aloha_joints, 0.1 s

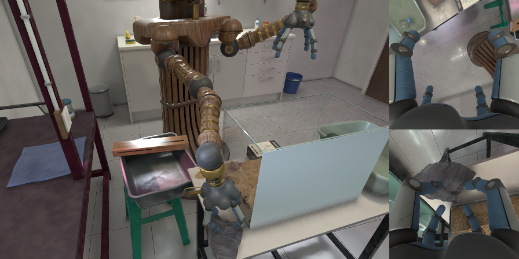R joints 4 89 103 34 94 82 42, 919 -472 740, 14 19 -97, -17 97 16, 79, tips 0 -49 179, 49 0 179, 0 49 179, -49 0 179. L joints 45 114 -63 96 -62 112 -28, 606 183 1171, 0 0 -100, 0 -100 0, 195, tips 0 110 179, 110 0 179, 0 -110 179, -110 0 179. Torso joints 109. Camera 1320 -870 1450, -71 47 -52, 56 83 -1
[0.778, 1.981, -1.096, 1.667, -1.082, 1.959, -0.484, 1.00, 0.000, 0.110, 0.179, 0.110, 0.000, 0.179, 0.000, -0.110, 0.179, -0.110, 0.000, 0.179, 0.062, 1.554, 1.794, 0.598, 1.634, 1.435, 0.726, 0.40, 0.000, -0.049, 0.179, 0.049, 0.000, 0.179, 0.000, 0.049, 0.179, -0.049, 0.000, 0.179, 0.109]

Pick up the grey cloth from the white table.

[0.778, 1.981, -1.096, 1.667, -1.083, 1.959, -0.484, 1.00, 0.000, 0.110, 0.179, 0.110, 0.000, 0.179, 0.000, -0.110, 0.179, -0.110, 0.000, 0.179, 0.068, 1.537, 1.797, 0.579, 1.638, 1.419, 0.742, 0.36, 0.000, -0.044, 0.179, 0.043, 0.000, 0.179, 0.000, 0.045, 0.179, -0.045, 0.000, 0.179, 0.109]
